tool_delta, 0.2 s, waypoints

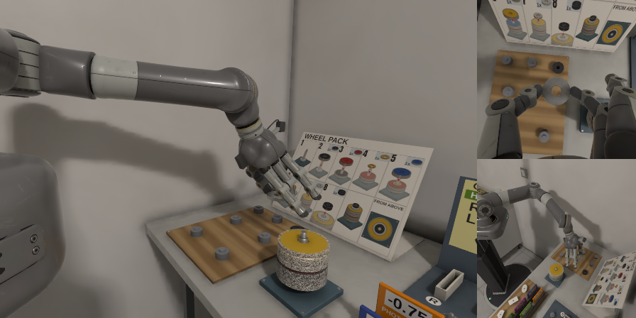R 99 228 662, 39 88 28, 61 -1 -79, 50, tips 0 -38 176, 30 98 176, 0 36 178, -30 106 172. Base. Camera 374, 0 21 98, 100 -1 0

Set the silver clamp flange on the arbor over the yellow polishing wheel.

R485544477501500498485t500510498i500500500m500484496r500502499
